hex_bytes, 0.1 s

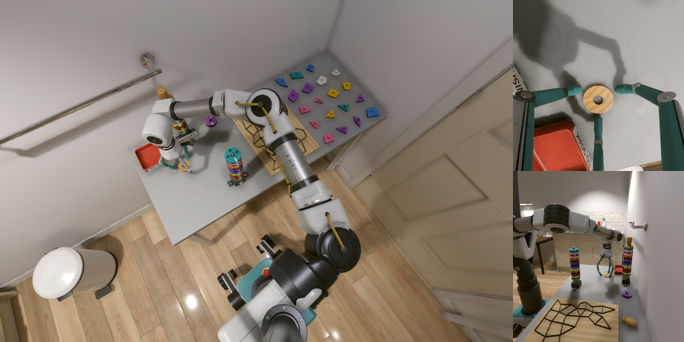R -311 952 390, 0 100 0, -26 0 -97, 64, tips 0 -39 199, 33 19 199, -33 19 199. Camera 1724, 0 93 36, 100 0 0

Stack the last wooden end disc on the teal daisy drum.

800800800800800800A5C80081C8007E67F47FF81E7F37FE
